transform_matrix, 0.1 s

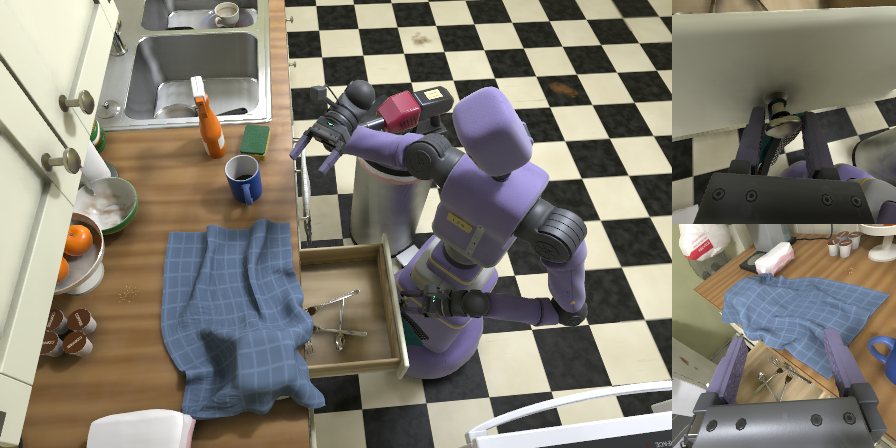R 309 -310 413, 97 6 -25, 1 -98 -17, 68. L 271 -32 31, 41 -80 -44, -89 -46 0, 32. Camera 740 97 1155, -41 -31 -86, -64 77 2
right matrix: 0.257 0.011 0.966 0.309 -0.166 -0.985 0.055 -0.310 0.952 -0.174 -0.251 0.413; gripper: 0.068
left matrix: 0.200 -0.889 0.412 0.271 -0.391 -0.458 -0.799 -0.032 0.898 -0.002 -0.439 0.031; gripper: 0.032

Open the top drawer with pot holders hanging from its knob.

right matrix: 0.258 0.009 0.966 0.309 -0.167 -0.984 0.054 -0.310 0.952 -0.175 -0.252 0.413
left matrix: 0.203 -0.892 0.404 0.263 -0.395 -0.453 -0.800 -0.024 0.896 0.003 -0.444 0.030; gripper: 0.000
